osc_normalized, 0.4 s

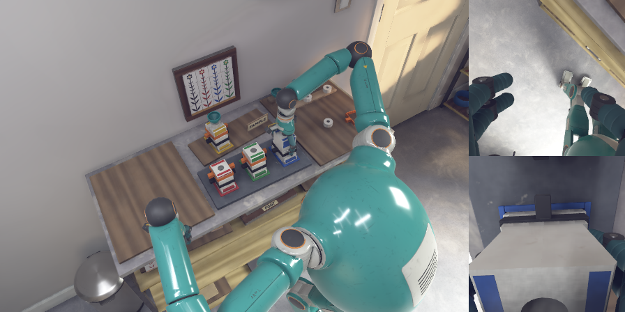R 393 -179 74, 0 0 -100, 93 -38 0, 76, tips 0 -48 145, 12 45 147, -12 45 146. L 338 416 181, 0 0 -100, 28 -96 0, 70, tips 0 45 145, 12 -43 147, -12 -43 147. Base. Camera -110 589 1117, 46 -45 -77, -76 -64 -8

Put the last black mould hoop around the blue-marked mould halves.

[-0.002, 0.002, -0.013, 0.000, 0.000, 0.000, -0.17, 0.000, -0.172, 0.019, 0.000, 0.133, 0.015, 0.000, 0.143, 0.016, 0.000, 0.000, 0.000, 0.000, 0.000, 0.000, -0.12, 0.000, 0.000, 0.000, 0.000, 0.000, 0.000, 0.000, 0.000, 0.000, 0.000, 0.000, 0.000]
